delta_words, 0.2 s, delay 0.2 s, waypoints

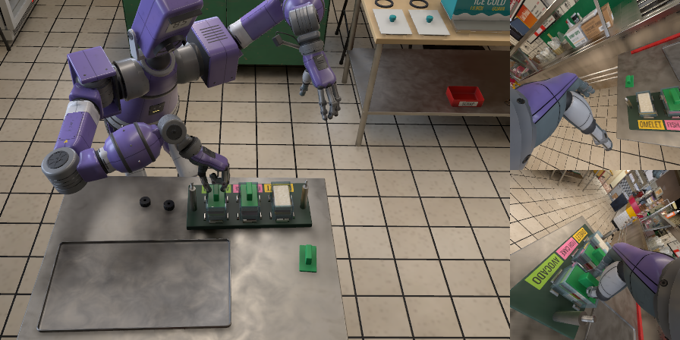R -82 1093 1039, 4 96 -26, 100 -2 9, 12, tips 15 28 124, 15 66 126, 6 44 73, -10 40 66. L 185 887 1165, 0 100 0, -50 0 87, 96, tips 15 12 123, 21 -106 124, 4 -106 125, -13 -107 122. Base. Camera 2019, 2 70 71, 100 -3 0

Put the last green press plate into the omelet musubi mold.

R left 4 up 28 near 5 tipaway 0 open 1t500500500i499499500m499500501r500500498 L right 0 B500500500
